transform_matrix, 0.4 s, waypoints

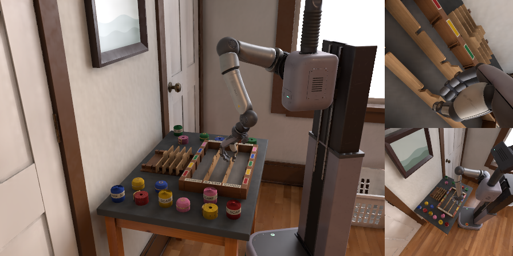R 344 -8 60, -17 -1 -99, 87 -48 -14, 12, tips 13 26 105, 17 49 103, 3 52 105, -11 53 103. Base. Camera 659 1192 679, -12 -92 -36, -99 14 -2
matrix: 0.469 0.867 -0.167 0.344 0.879 -0.476 -0.006 -0.008 -0.084 -0.144 -0.986 0.060; gripper: 0.012; thumb: 0.013 0.026 0.105; index: 0.017 0.049 0.103; middle: 0.003 0.052 0.105; ring: -0.011 0.053 0.103
base: 0.000 0.000 0.000

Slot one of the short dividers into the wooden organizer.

matrix: 0.410 0.912 0.002 0.397 0.912 -0.410 -0.002 -0.021 -0.001 0.002 -1.000 0.136; gripper: 0.014; thumb: 0.013 0.025 0.105; index: 0.017 0.052 0.105
